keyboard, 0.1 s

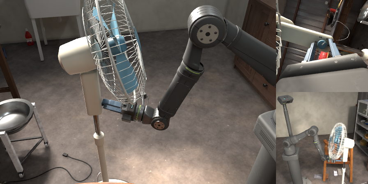R -134 653 771, -96 -17 21, -5 87 49, 46. Camera 1518, -1 61 79, 100 1 0

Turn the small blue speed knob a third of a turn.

> d4 w1
